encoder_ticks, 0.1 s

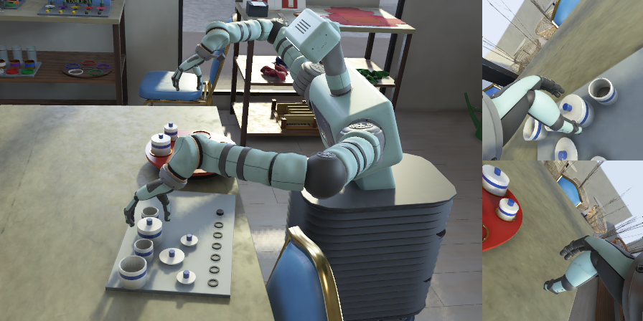R joints 127 107 -90 119 -113 73 -161, 558 -332 151, 0 0 -100, 100 9 0, 57, tips 13 4 105, 17 74 105, 3 74 105. L joints 107 82 -80 93 94 -68 66, 688 324 73, 0 0 -100, -100 -7 0, 68, tips 12 1 105, 18 -80 106, 4 -80 106. Torso joints 65. Base. Camera 675 1303 765, -17 -86 -48, -99 16 7
3493,3260,1023,3406,760,2884,213,57,13,4,105,17,74,105,3,74,105,3265,2985,1133,3108,3113,1273,2796,68,12,1,105,18,-80,106,4,-80,106,65,0,0,2048

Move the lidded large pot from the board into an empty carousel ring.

3493,3259,1023,3405,760,2884,213,57,13,4,104,17,74,105,3,74,105,3254,2982,1132,3106,3102,1285,2795,69,12,2,105,18,-80,106,4,-80,106,65,0,0,2048
